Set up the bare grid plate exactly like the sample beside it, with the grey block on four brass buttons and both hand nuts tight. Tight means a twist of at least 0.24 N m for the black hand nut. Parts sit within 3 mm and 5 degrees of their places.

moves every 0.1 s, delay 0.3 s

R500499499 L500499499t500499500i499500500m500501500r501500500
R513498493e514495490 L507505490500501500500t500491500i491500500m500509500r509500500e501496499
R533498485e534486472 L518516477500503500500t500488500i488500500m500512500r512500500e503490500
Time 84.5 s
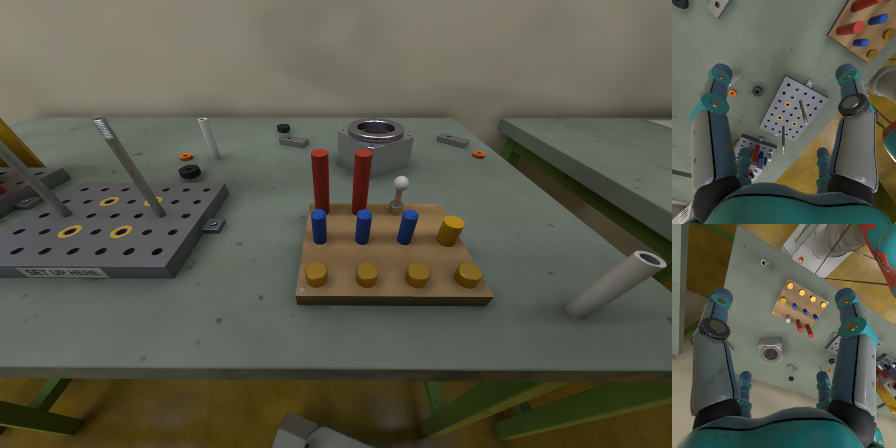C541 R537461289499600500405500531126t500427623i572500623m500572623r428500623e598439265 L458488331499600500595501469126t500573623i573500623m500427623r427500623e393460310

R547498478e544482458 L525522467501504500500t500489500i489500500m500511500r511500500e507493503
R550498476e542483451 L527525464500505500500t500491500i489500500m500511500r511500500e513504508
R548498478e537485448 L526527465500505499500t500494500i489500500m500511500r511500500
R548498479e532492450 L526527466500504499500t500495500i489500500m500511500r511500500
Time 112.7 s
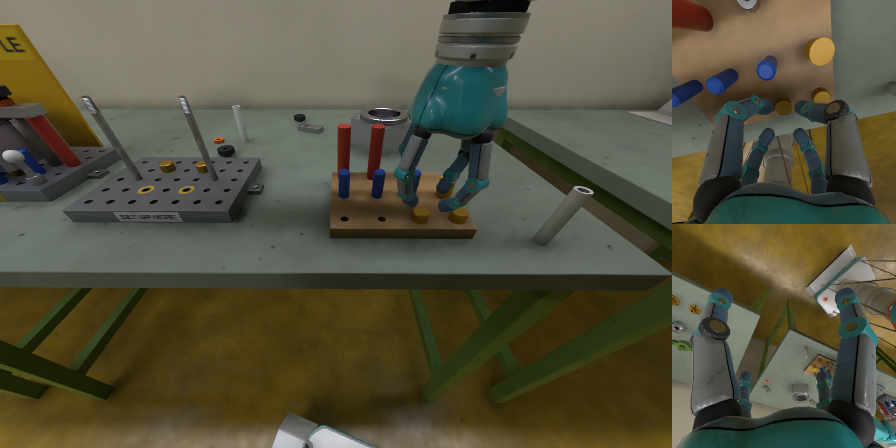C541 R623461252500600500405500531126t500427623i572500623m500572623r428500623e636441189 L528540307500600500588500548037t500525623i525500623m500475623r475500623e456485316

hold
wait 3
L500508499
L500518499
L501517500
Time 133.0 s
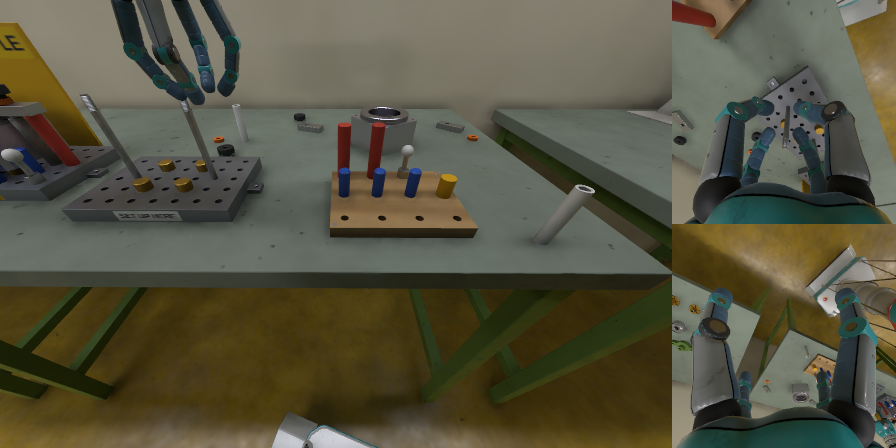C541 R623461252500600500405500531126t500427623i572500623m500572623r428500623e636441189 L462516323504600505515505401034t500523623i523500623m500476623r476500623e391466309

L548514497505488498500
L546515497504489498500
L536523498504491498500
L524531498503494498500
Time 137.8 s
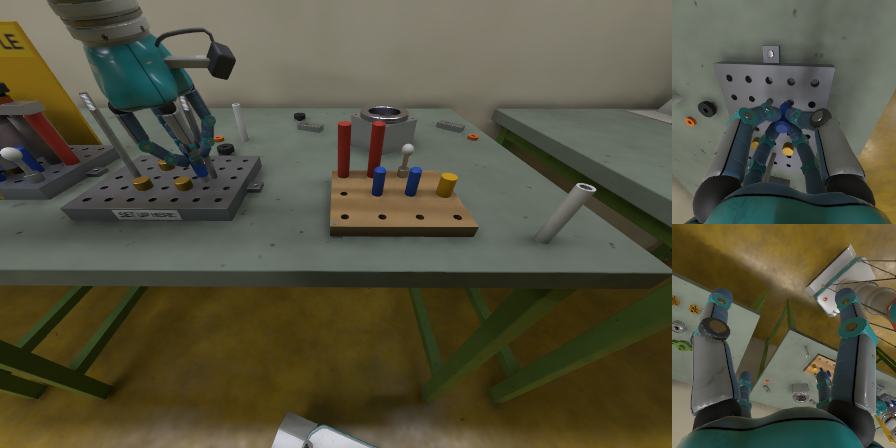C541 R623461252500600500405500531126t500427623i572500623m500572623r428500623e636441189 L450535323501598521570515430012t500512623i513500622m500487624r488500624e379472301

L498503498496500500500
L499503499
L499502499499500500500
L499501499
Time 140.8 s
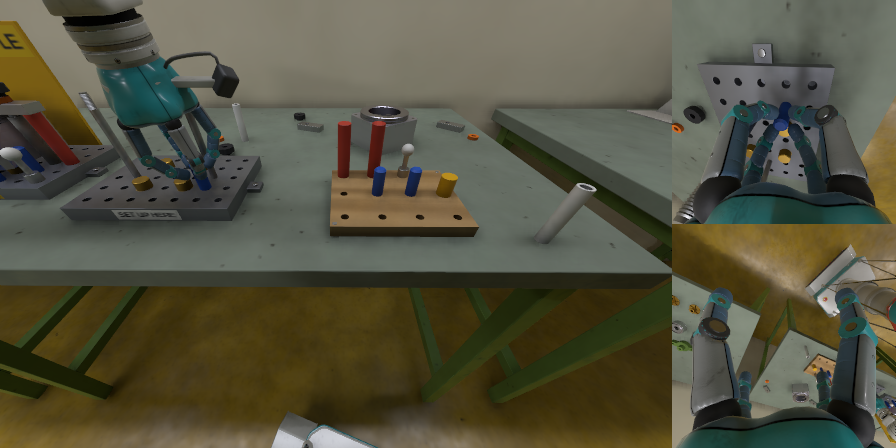C541 R623461252500600500405500531126t500427623i572500623m500572623r428500623e636441189 L450539322501599517570512429022t500517623i518500622m500482623r483500623e379474301

L515457499498500500500
L529468499497500500500
L540486499497500500500
L546502499497500500500
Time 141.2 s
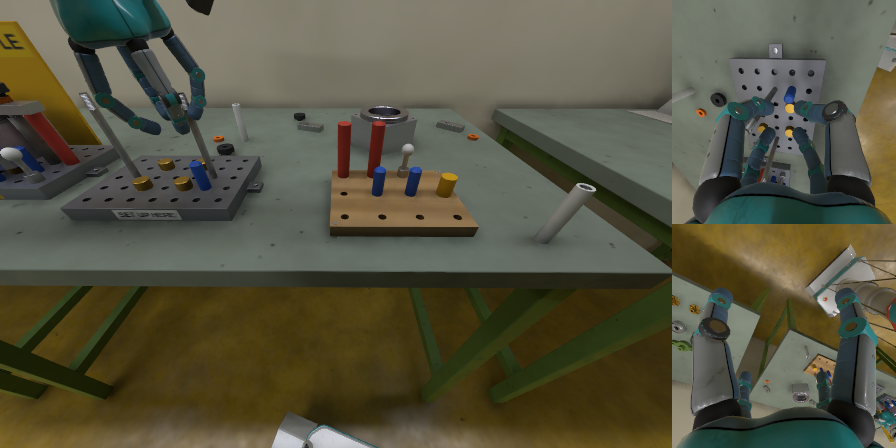C541 R623461252500600500405500531126t500427623i572500623m500572623r428500623e636441189 L450521322501598517570512429035t500524623i524500623m500476623r476500623e379464300

L548511499496500500500e549512527
Re500498499 L549512498496500500500
L548512498497500500500
L548512498497500500500
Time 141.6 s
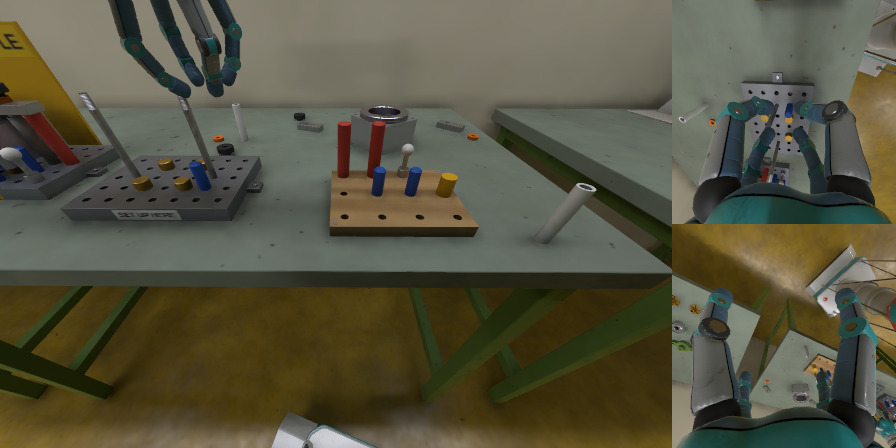C541 R623461252500600500405500531126t500427623i572500623m500572623r428500623e636441189 L466514322501599513570509429035t500524623i524500623m500476623r476500623e394466311

L547514497496500500500
L548512499497500499500
L548512499497500499500
L545513498497501500500
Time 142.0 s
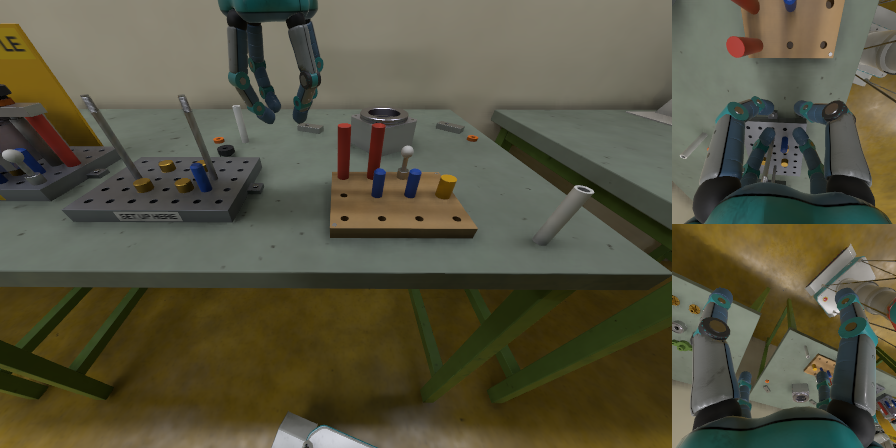C541 R623461252500600500405500531126t500427623i572500623m500572623r428500623e637441189 L488521321500600507570505428035t500524623i524500623m500476623r476500623e416471320

L535522498498501500500
L524531499499500499500
L511531499499500499500
L502524499
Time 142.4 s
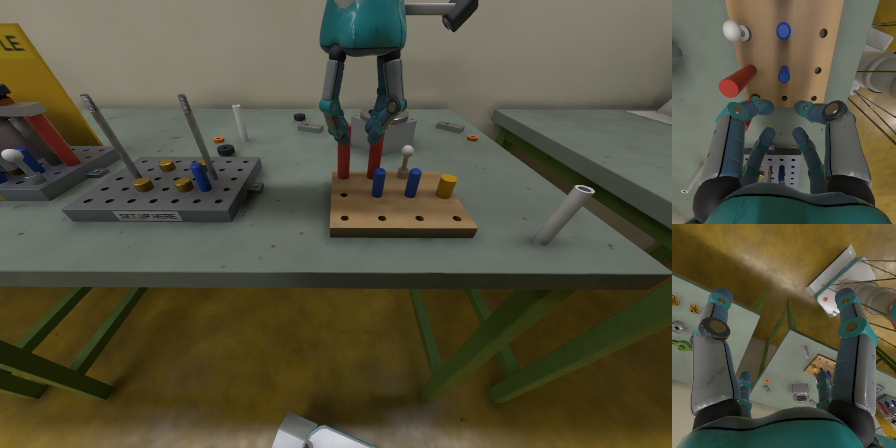C541 R623461252500600500405500531126t500427623i572500623m500572623r428500623e636441189 L509527321500600501569501428035t500524623i524500623m500476623r476500623e437476321

L500513499
L500505499
hold
hold
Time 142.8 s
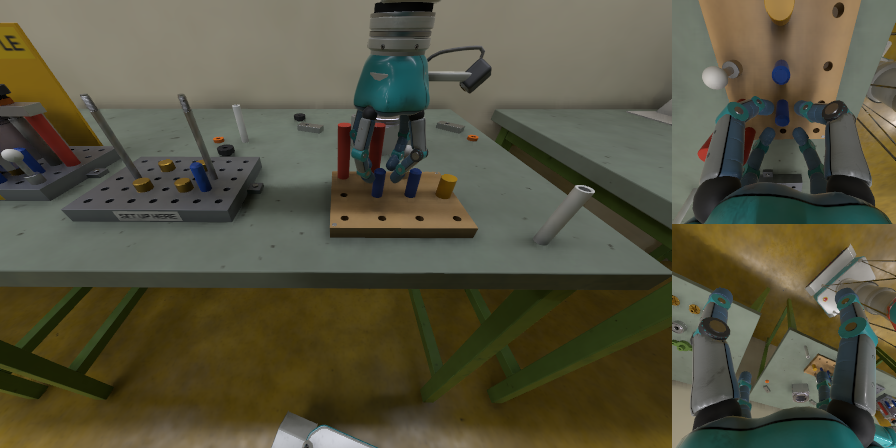C541 R623461252500600500405500531126t500427623i572500623m500572623r428500623e636441189 L515540321500600500569500428035t500524623i524500623m500476623r476500623e443483319

hold
L499498500t500495500i495500500m500506500r505500500
L499499501500499500500
Li494500500r506500500
L499498500t500495500i494500500m500506500r506500500
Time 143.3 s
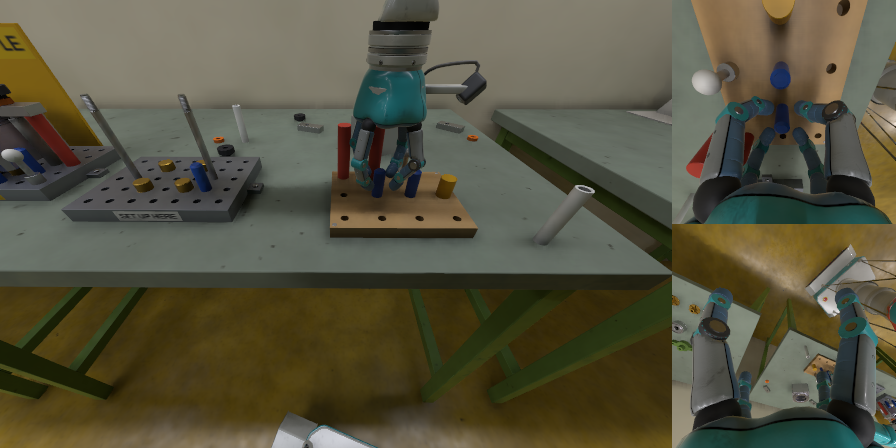C541 R623461252500600500405500531126t500427623i572500623m500572623r428500623e636441189 L515542321500600500569500428035t500524623i524500623m500476623r476500623e443484319

Lt500495500i494500500m500506500r506500500
Li494500500m500506500r506500500
Lt500495500i494500499m500506499r506500499
L500497499t500495500i494500499m500506499r506500499
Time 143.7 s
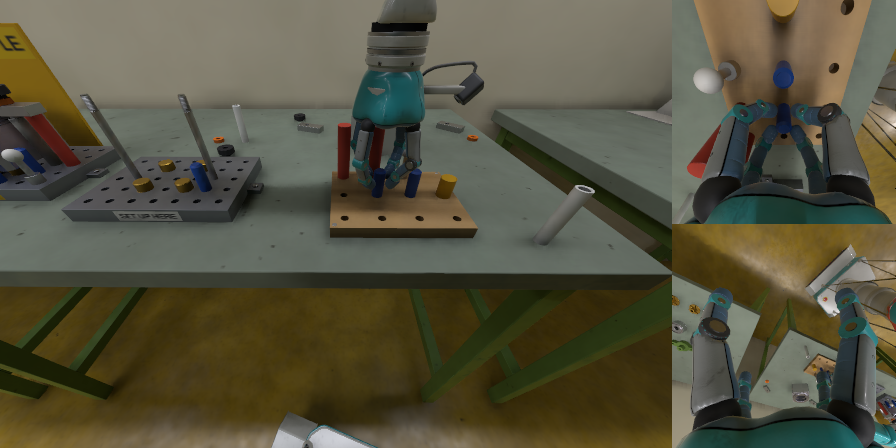C541 R623461252500600500405500531126t500427623i572500623m500572623r428500623e636441189 L515542321500600500570500428024t500519623i518500624m500482624r482500623e443484319

L500490499500501500500t500499500i497500499m500502499r502500499
L498482499t500496497i491500496m500508496r508500496
L488473499t500492495i485500492m500515492r514500492
L475469498t500489493i482500489m500518490r518500490
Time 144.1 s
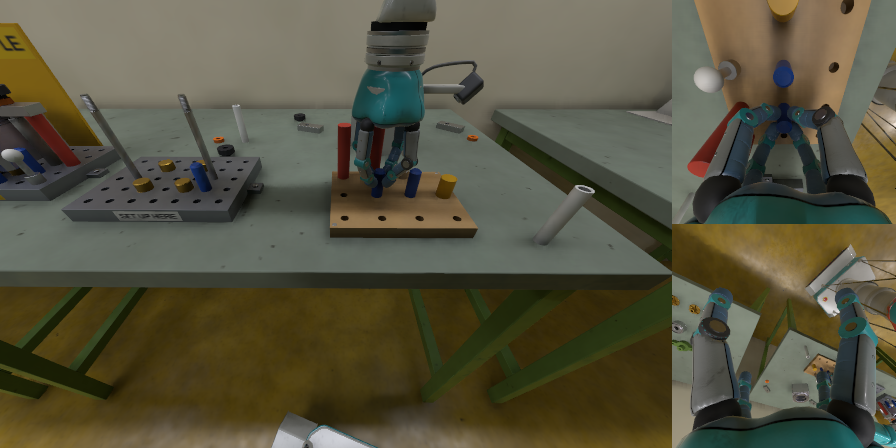C541 R623461252500600500405500531126t500427623i572500623m500572623r428500623e636441189 L515542321500600500570500428014t500514624i514500624m500487624r486500624e443484319

L461475498m500516491
L451485497i483500490r516500491e452496500
L447489496
L447490496
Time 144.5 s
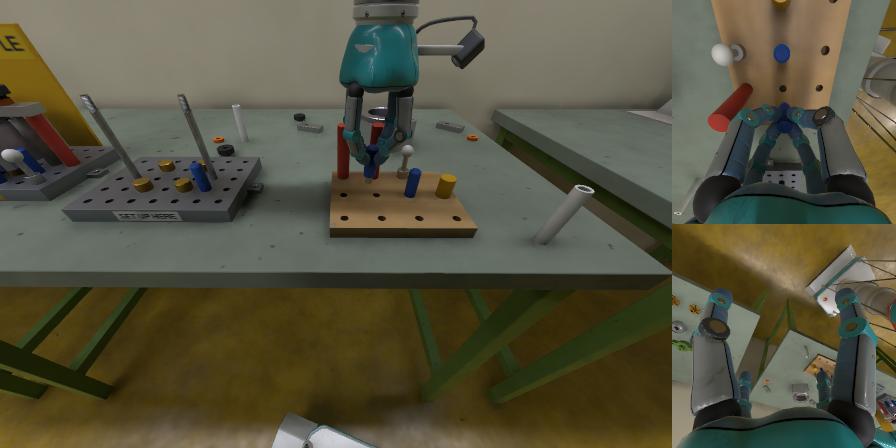C541 R623461252500600500405500531126t500427623i572500623m500572623r428500623e636441189 L510532321500600500569500428012t500514623i513500623m500488623r488500623e437478321

L447490496
L447490497
L446490497500499500500
L447490497
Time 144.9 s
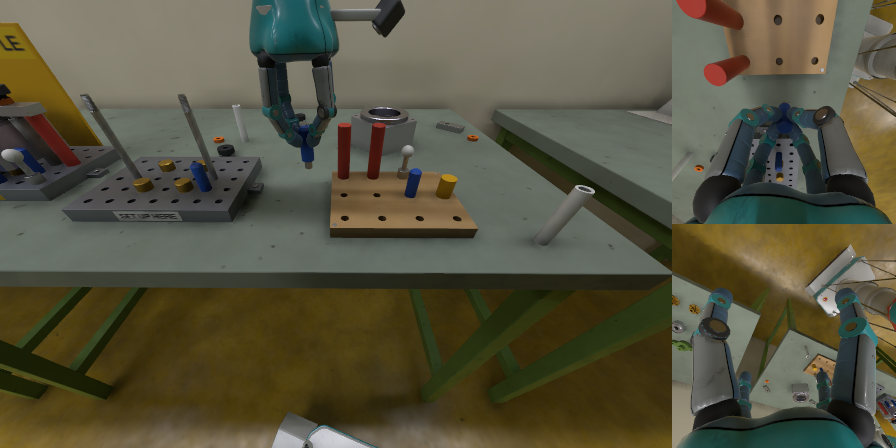C541 R623461252500600500405500531126t500427623i572500623m500572623r428500623e636441189 L487527319501600500569499428012t500513622i512500623m500489623r488500623e415476319

L447490496500500501500
L447490496
L447490497
L447491497
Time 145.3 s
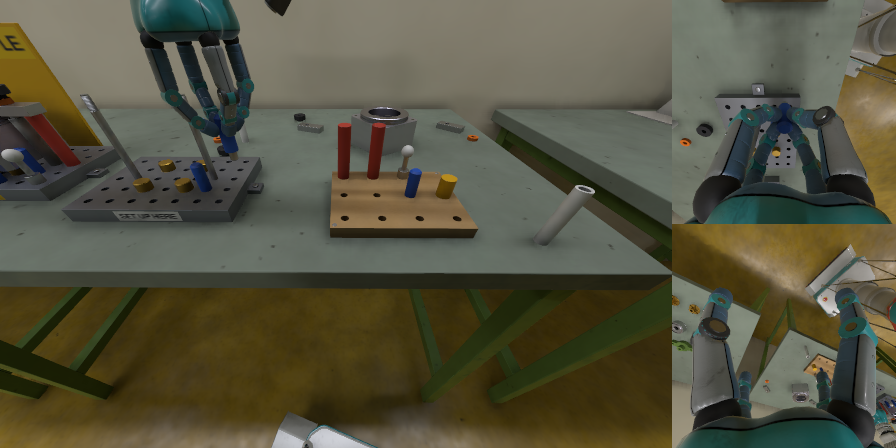C541 R623461252500600500405500531126t500427623i572500623m500572623r428500623e636441189 L464524318501600500570499428012t500513622i512500623m500489623r488500623e391471310

L448497496
L453507497
L469526498
L487540499
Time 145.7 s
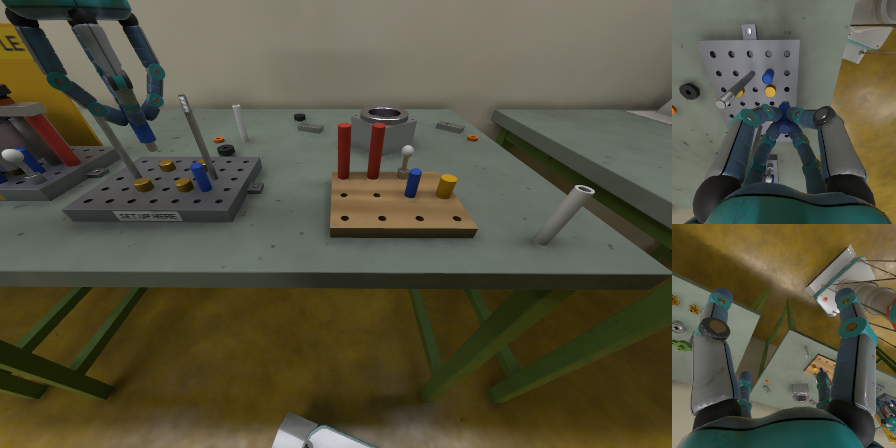C541 R623461252500600500405500531126t500427623i572500623m500572623r428500623e637441189 L440520316500600500570500428012t500513622i512500623m500489623r488500623e372461293

L496532500
L499516500
L500505499
hold
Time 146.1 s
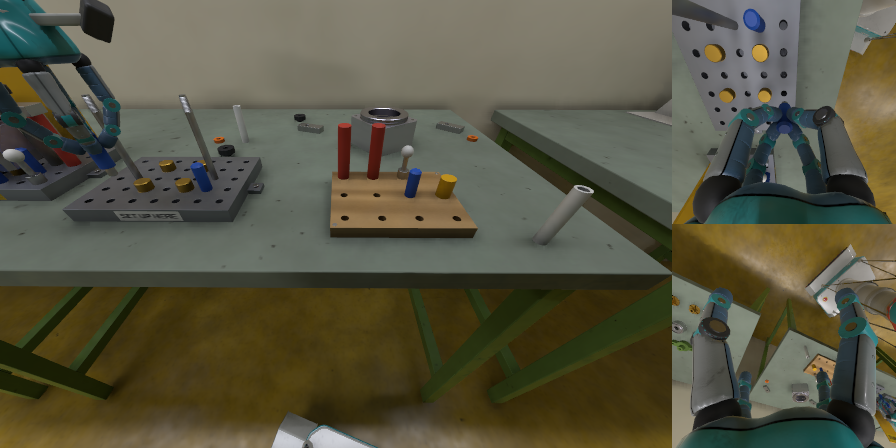C541 R623461252500600500405500531126t500427623i572500623m500572623r428500623e637441189 L427531315500600499570499428012t500513622i512500623m500489623r488500623e365459282

L500499500
hold
L500498499501500500500
L500498499
